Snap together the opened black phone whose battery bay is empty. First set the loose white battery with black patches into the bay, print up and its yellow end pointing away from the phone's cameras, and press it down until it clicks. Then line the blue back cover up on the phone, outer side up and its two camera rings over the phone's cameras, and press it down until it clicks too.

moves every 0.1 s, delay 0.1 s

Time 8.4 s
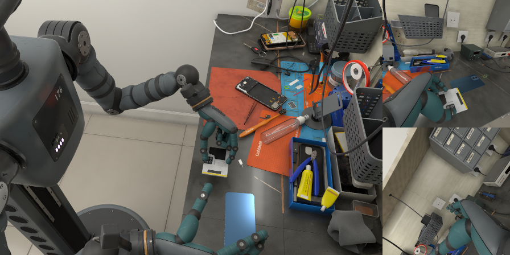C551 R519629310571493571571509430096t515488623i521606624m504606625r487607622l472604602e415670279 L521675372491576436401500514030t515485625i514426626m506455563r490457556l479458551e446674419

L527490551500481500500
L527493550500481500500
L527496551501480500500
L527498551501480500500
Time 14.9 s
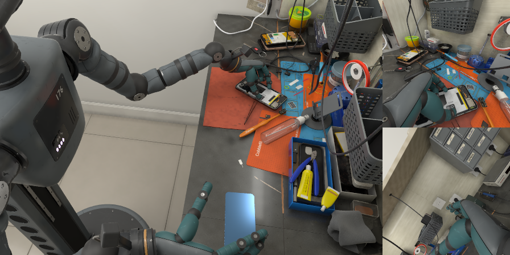C551 R519629311571493571571509430096t515488623i521606624m504606625r487607622l472604602e415670279 L563688444547577457432500427030t515486625i514426626m506455563r490457556l479458551e461667425

hold
L499500500
hold
hold
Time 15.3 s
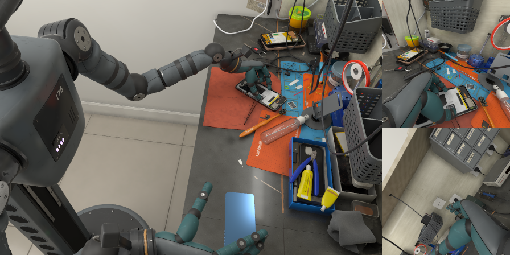C551 R519629310571493571571509430096t515488623i521606624m504606625r487607622l472604602e415670279 L563689444547577457432500427030t515486625i514426626m506455563r490457556l479458551e461667425

L499498499t501479496l499500500
Lt501483497i502514497m500500501r500500501l500500501
Lt500492499i501504499m500501506r500503503l501502503
Lt500500499i501495500m500501509r500503506l501503505
Lt500502500i501493500m500499507r500502508l501502506
L499498500i500493500m500500506
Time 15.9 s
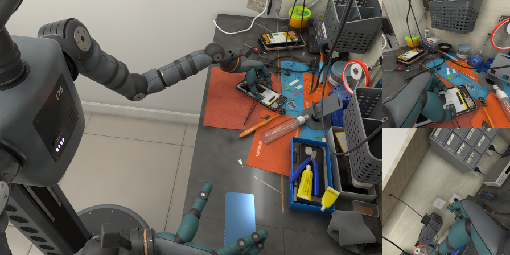C551 R519629310571493571571509430096t515488623i521606624m504606625r487607622l472604602e415670279 L563689444547577457432500427030t515485624i515424625m506456570r490460561l479461555e461667425

L499497500i500496500l500500503
L499495500i499496500r500500502
L499491500i500498500l500500501
L499487500i500501500l500500501
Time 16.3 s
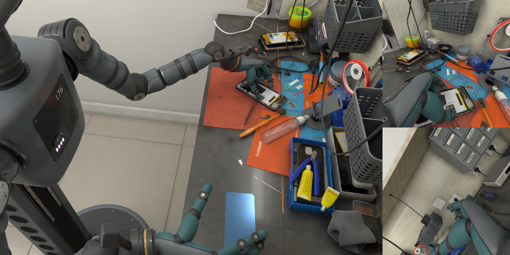C551 R519629310571493571571509430096t515488623i521606624m504606625r487607622l472604602e415670279 L563687444547577457432500427035t515488625i515418626m506456574r490460566l479461559e461667426

L499481499i500501500
L499478499
L499485499
hold
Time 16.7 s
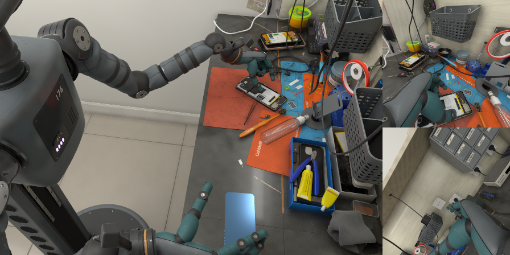C551 R519629310571493571571509430096t515488623i521606624m504606625r487607622l472604602e415670279 L563679444547577457432500426035t515488625i515419626m506456574r490460566l479461560e462666427

L499499500
hold
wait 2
R506500491 L496493488501503501500t500506500i500494500
R511500481 L492486474502506502500t500511500i500488500
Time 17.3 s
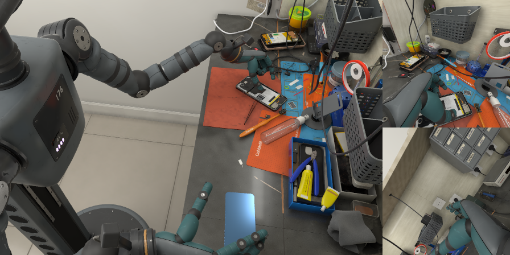C551 R519629310571493571571509430096t515488623i521606624m504606625r487607622l472604602e415670279 L563679444547577457432500427035t515488625i515419626m506456574r490460566l479461560e463665427

R499500467 L489484459503510503500t500514500i500486500
R484500458 L487484448504513503500
R482499463 L484486443504514503500
R488499475 L484489443504514504500
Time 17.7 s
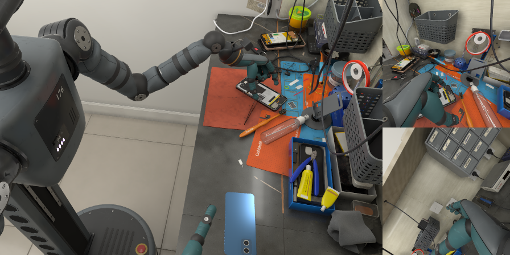C551 R518629297571493571571509430096t515488623i521606624m504606625r487607622l472604602e409663268 L558673427538581455423501437055t515501625i515405626m506456574r490460566l479461560e462667424

R494500488 L485493443504514504500
R498500496 L486495443504514503500
L485497442505514502500
L485498443505514502500
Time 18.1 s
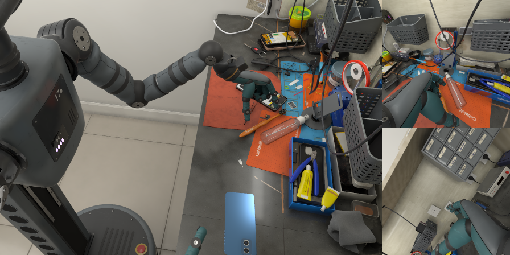C551 R515629290570493571571509430096t515488623i521606624m504606625r487607622l472604602e404657263 L551670401524586454411500454057t515503625i515404626m506456574r490460566l479461560e463668419

L485500443505514502500
L485502443505514502500
L485503443505514502500e510496489
L484505443505514501500e513493496
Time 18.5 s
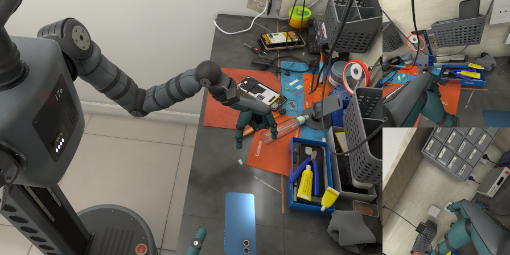C551 R515629290571493571571509430096t515488623i521606624m504606625r487607622l472604602e404657263 L544670376512590458403501474057t515503625i515404626m506456574r490460566l479461560e465669410

L484509444505514501500e512493493
L485511445504514501500e515491492
L486514449504513501500e516489495
L487517456504511500500e515490494
